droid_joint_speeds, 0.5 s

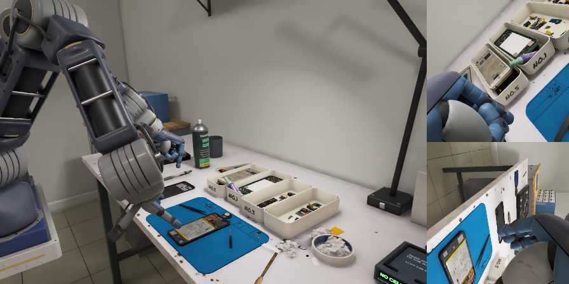R joints 44 34 -25 111 -127 -84 -23, 489 -420 115, 57 5 -82, -5 100 4, 81, tips 12 -10 103, 18 89 104, 3 90 105, -10 90 102. L joints -45 27 -6 111 -62 14 98, 639 -197 128, -1 -17 -99, -100 6 0, 0, tips 18 -37 68, 15 -40 105, 5 -36 63, -8 -34 55. Torso joints 429. Camera 273 -933 418, 54 80 -27, 82 -57 -5

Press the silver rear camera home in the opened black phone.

done
